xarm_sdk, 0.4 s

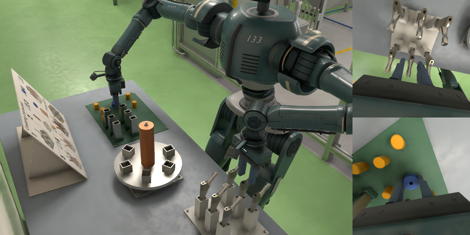R 335 -494 22, 0 0 -100, -37 -93 0, 37. L 327 274 168, 1 0 -100, -11 -99 0, 33. Base. Camera 945 751 895, -50 -65 -57, -80 60 1
right.set_servo_cartesian([335.3, -493.7, 21.7, -180.0, -0.1, -21.7])
right.set_gripper_position(283)
left.set_servo_cartesian([326.5, 274.4, 167.9, -179.8, -0.5, -6.1])
left.set_gripper_position(253)
base.move(0.0, 0.0, 0.0)

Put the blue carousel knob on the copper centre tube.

right.set_servo_cartesian([336.8, -487.2, 57.4, -180.0, -0.2, -18.3])
right.set_gripper_position(206)
base.move(-0.2, 0.0, 0.0)
